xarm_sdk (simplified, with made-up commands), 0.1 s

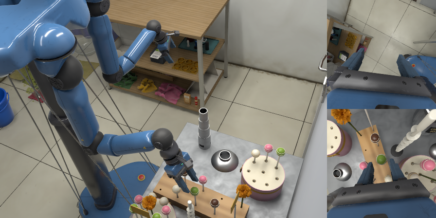R 453 -338 191, 38 -25 -89, -54 -84 0, 46. L 323 499 163, 30 23 -93, -8 -96 -27, 94. Base. Camera 537 -994 1290, -14 68 -72, 99 9 -11
right.set_servo_cartesian([453.2, -337.7, 191.5, 179.7, -27.1, -32.8])
right.set_gripper_position(420)
left.set_servo_cartesian([322.6, 499.3, 162.5, -164.0, -15.7, -9.4])
left.set_gripper_position(850)
base.move(0.0, 0.0, 0.0)

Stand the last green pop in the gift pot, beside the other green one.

right.set_servo_cartesian([455.3, -338.4, 189.0, 179.7, -26.9, -32.7])
left.set_servo_cartesian([322.5, 499.4, 162.5, -164.0, -15.7, -9.4])
base.move(0.0, -0.1, 0.0)
